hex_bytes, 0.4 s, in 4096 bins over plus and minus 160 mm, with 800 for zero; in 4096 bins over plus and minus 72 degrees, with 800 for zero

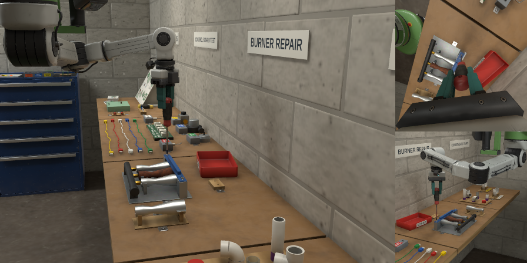R -109 237 1383, 0 100 0, 60 0 80, 31. Base. Camera 481, 0 23 97, 100 -1 0

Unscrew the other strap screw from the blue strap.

8068198078047FEDAAFF6800800800
